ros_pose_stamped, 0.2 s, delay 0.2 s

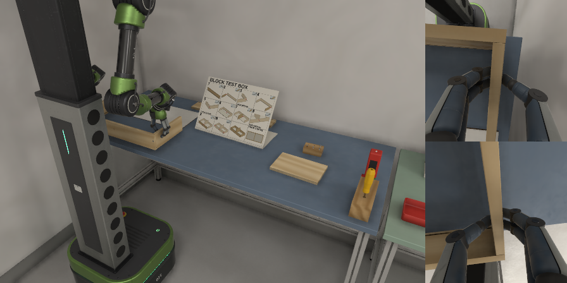R 253 -138 78, 0 -7 -100, -1 -100 7, 8, tips 0 -12 144, 12 13 146, -12 13 146. L 259 383 76, -26 -7 -96, 1 100 -7, 8, tips 0 13 144, 12 -12 146, -12 -11 146. Base. Camera -919 -1114 905, 75 43 -50, 50 -87 -1
right_pose: {position: {x: 0.2528, y: -0.1381, z: 0.0781}, orientation: {x: 0.999, y: -0.003, z: -0.002, w: 0.037}}
right_gripper: {position: 0.0079}
right_thumb: {thumb_x: 0.0000, thumb_y: -0.0123, thumb_z: 0.1441}
right_index: {index_x: 0.0115, index_y: 0.0127, index_z: 0.1463}
right_middle: {middle_x: -0.0115, middle_y: 0.0128, middle_z: 0.1456}
left_pose: {position: {x: 0.2587, y: 0.3829, z: 0.0762}, orientation: {x: -0.011, y: -0.991, z: 0.036, w: 0.131}}
left_gripper: {position: 0.0079}
left_thumb: {thumb_x: 0.0000, thumb_y: 0.0135, thumb_z: 0.1438}
left_index: {index_x: 0.0115, index_y: -0.0118, index_z: 0.1462}
left_middle: {middle_x: -0.0115, middle_y: -0.0112, middle_z: 0.1458}
base: {forward: 0.0000, left: 0.0000, turn_left: 0.000}

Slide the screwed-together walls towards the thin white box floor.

right_pose: {position: {x: 0.2524, y: -0.1389, z: 0.0793}, orientation: {x: 0.999, y: -0.002, z: -0.003, w: 0.034}}
right_gripper: {position: 0.0000}
right_thumb: {thumb_x: 0.0000, thumb_y: 0.0237, thumb_z: 0.1200}
right_index: {index_x: 0.0115, index_y: -0.0212, index_z: 0.1263}
right_middle: {middle_x: -0.0115, middle_y: -0.0179, middle_z: 0.1288}
left_pose: {position: {x: 0.2585, y: 0.3816, z: 0.0779}, orientation: {x: -0.012, y: -0.991, z: 0.034, w: 0.131}}
left_gripper: {position: 0.0000}
left_thumb: {thumb_x: 0.0000, thumb_y: -0.0216, thumb_z: 0.1207}
left_index: {index_x: 0.0115, index_y: 0.0194, index_z: 0.1279}
left_middle: {middle_x: -0.0115, middle_y: 0.0195, middle_z: 0.1270}
base: {forward: 0.0004, left: 0.0189, turn_left: 0.000}
